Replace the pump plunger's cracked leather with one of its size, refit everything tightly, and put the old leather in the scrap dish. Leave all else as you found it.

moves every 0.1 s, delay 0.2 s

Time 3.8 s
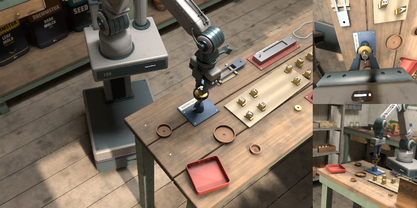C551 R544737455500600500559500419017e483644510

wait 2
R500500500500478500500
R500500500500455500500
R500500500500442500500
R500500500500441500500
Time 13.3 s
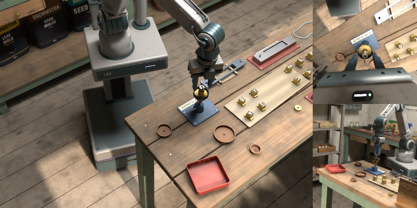C551 R544734455500600500598500519046e478644506

hold
hold
R500500500500500500474
hold
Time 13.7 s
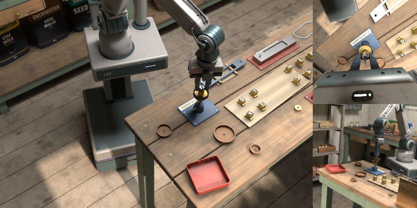C551 R544736455500600500600500510017e479645506

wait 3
R500499500500477500500
R500498500500455500500
R499498500500443500500
R500498500500446500500
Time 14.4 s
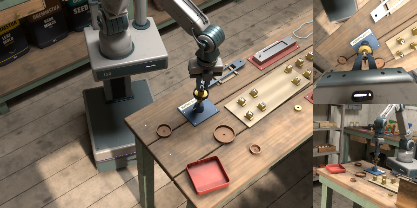C551 R544736455500600500598500519017e479645506

R500499500500464501500
R500499500
R500500500500497500500
hold
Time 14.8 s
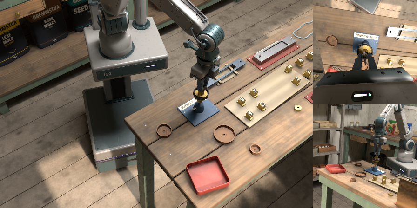C551 R544735455500600500564500577017e476645504

hold
hold
R495488500
R487479499500497500500
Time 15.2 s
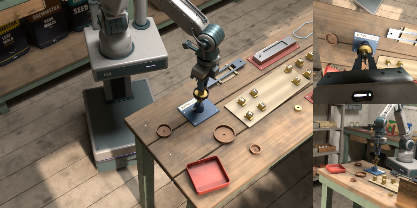C551 R544735455500600500562500579017e476645504

R468481498500487501500
R454492497501476501500
R444500496501470501500
R443504496501469500500
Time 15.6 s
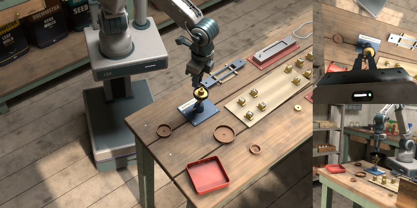C551 R539729455500600499556501583017e472643507

R446512496501468500500
R451521496501468500500e480496507
R464535497500468501500e485502493
R478547498500468501500
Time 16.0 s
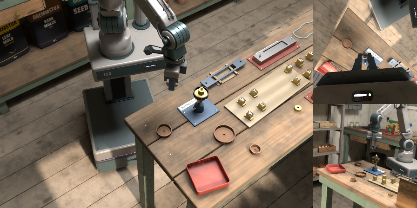C551 R514732453501600500512500599017e462638515

R492554499500468501500
R497553499500470500500
R500544500500478500500
R500533500500487500500
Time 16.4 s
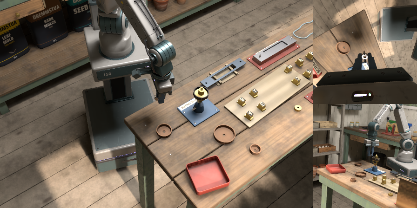C551 R506751452500600500468500595017e458641508

R500518501500494500500
R500507500
hold
hold
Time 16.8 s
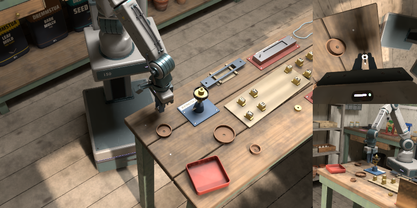C551 R506762452500600500453500588017e458646499

hold
R500507501
R500515501
R500517500
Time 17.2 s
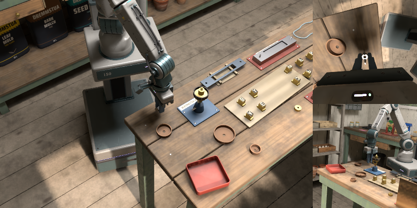C551 R506762452500600500452500588017e458646498

R500512500
R500506500
R500504501500500500519
hold
